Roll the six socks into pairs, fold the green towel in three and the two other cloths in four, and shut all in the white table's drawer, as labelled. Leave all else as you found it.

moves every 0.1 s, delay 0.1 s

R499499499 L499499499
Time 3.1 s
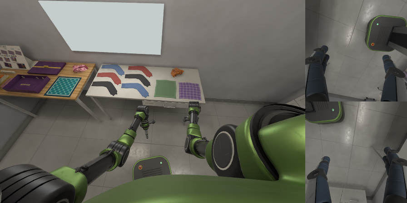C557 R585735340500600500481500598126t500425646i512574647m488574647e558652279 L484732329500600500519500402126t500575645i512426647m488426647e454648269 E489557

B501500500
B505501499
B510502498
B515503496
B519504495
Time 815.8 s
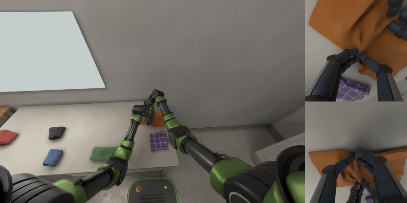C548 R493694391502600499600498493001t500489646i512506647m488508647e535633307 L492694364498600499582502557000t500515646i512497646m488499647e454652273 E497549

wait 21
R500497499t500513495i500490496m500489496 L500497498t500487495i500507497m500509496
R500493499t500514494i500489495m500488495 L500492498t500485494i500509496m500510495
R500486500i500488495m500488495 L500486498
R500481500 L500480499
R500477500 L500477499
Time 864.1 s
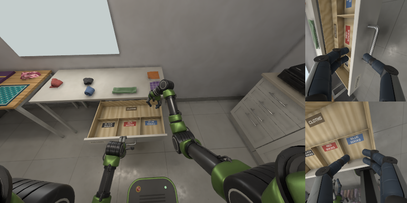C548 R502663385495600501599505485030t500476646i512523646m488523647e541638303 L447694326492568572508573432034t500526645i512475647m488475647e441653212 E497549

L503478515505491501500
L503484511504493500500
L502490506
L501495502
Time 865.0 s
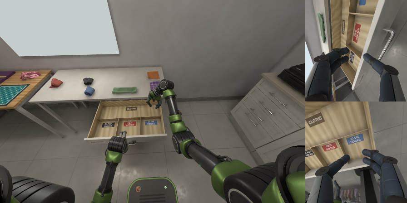C548 R502663385495600501599505485031t500476646i512524647m488524647e541638303 L448688331484565575514576437035t500526645i512474647m488474647e440654217 E497549

R503500499500504501500t500493500i500507500 L499498514503488494500
R504501499500506501500 L499498517503485492500
R505501499500506501500 L498497519503483491500
R505501498499507501500 L499497518503482491500
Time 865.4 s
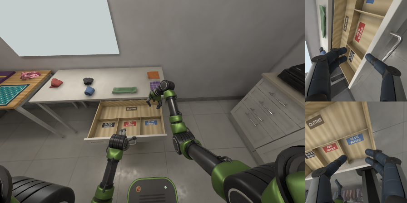C548 R503663385494600501598506480044t500469646i512530647m488530647e541639302 L448687335479564574527577442044t500532645i512470647m488470647e440655220 E497549

R505501499499506501500 L499497518504482491500
R505501499499506501500 L500498517503482491500
R505501499500506501500 L500498517503483490500
R505501498500507501500 L500497517503483490500
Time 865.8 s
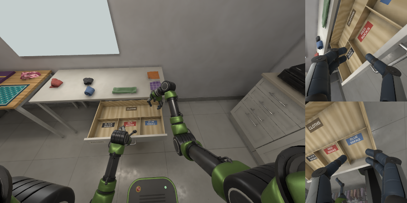C549 R504664385493600500596507473044t500469646i512530647m488530647e542640301 L447687341470564571546575452045t500532645i512470647m488470647e442656226 E497549

R504501498500507501500 L500498516503483490500
R504501498500506501500 L501497516502483490500
R504500499499506502500 L501498515502483489500
R505501499499506502500 L502497515501483489500
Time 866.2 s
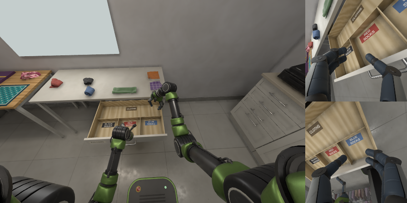C549 R506664384492600501594508466044t500469646i512530647m488530647e543641299 L447686347464566566562570465045t500532645i512470647m488470647e443657232 E497549

R504501499499506502500 L502498514501483489500
R504501498500506501500 L503497514501483489500
R504500498500506501500 L503497514501483489500
R504500498500507501500 L504497514501484488500
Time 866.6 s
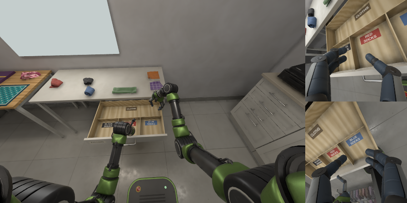C549 R507665384490599500591509459044t500469646i512530647m488530647e544642297 L448686352460570559578560481045t500532645i512470647m488470647e444658240 E497549

R504500499500507502500 L504497513500484488500
R504500499500506502500 L505498513500484488500
R504500499500506502500 L506497513500484488500
R504500498500506502500 L507497513500484488500
